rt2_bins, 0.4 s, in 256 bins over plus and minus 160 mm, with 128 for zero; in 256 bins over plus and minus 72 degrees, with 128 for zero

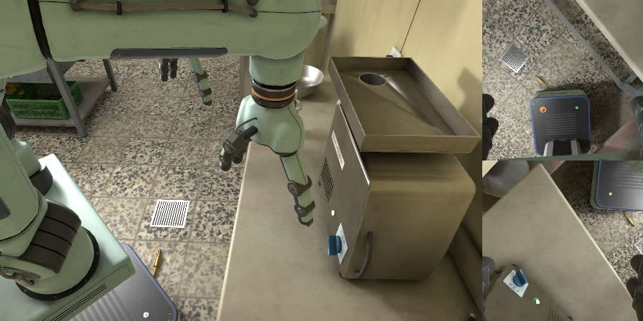R 402 -467 266, 0 0 -100, 0 100 0, 152, tips 0 -92 177, 15 90 178, -15 90 178. L 530 -44 239, 0 0 -100, 0 -100 0, 152, tips 0 92 177, 15 -91 178, -15 -91 178. Camera 114 -711 669, 50 53 -68, 73 -68 1

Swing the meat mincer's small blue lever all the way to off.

0 128 128 128 128 128 128 0 128 128 128 128 128 128 128 128 128 128 128 147 128 128 128 0 128 128 128 128 128 128 128 128 128
